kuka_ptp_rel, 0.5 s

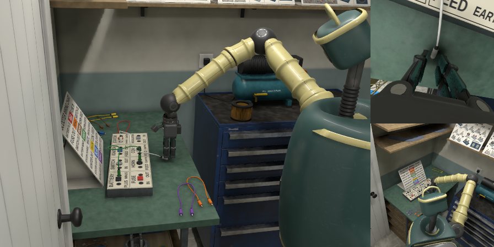R joints 127 34 36 105 -63 -56 14, 738 -212 39, 0 1 -100, 55 -83 -1, 26. Torso joints 594. Base. Camera 31 1132 813, 39 -84 -38, -90 -44 4

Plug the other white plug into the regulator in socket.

PTP_REL {A1 -1.16, A2 -2.48, A3 2.74, A4 -5.06, A5 2.77, A6 -2.84, A7 -1.87}
